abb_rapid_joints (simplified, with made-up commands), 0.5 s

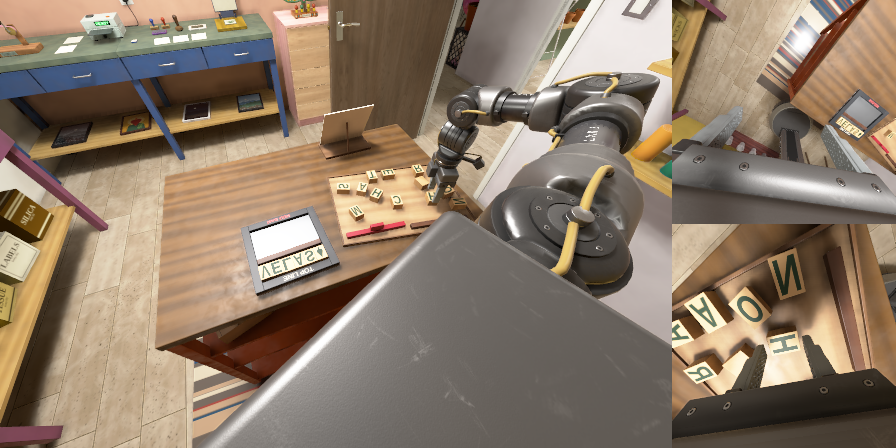R joints 93 91 -114 89 -70 0 42, 296 -677 909, 0 0 -100, -73 69 0, 51. L joints 137 6 -143 62 -79 62 128, 583 238 1314, 1 0 -100, 0 -100 0, 110. Torso joints 799. Base. Head -43 53. Camera 88 -51 1490, 45 -41 -79, -68 -73 -1
T_ROB_R: MoveAbsJ [93.1,90.5,-114.3,88.9,-69.7,0.4,41.9], v10, fine, tool0;
T_ROB_R: g_MoveTo 50.6;
T_ROB_L: MoveAbsJ [137.2,6.3,-143.1,61.8,-79.3,61.6,128.2], v10, fine, tool0;
T_ROB_L: g_MoveTo 110.0;
Set_torso [799.0];
Set_base [0.0,0.0,0.0];
Set_head [-43.0,52.7];

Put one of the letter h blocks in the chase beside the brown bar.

T_ROB_R: MoveAbsJ [91.4,89.7,-115.7,88.2,-66.5,0.8,42.1], v30, fine, tool0;
T_ROB_R: g_MoveTo 36.6;
T_ROB_L: MoveAbsJ [137.2,6.2,-143.1,61.7,-79.3,61.6,128.1], v10, fine, tool0;
Set_base [0.0,-0.1,0.0];
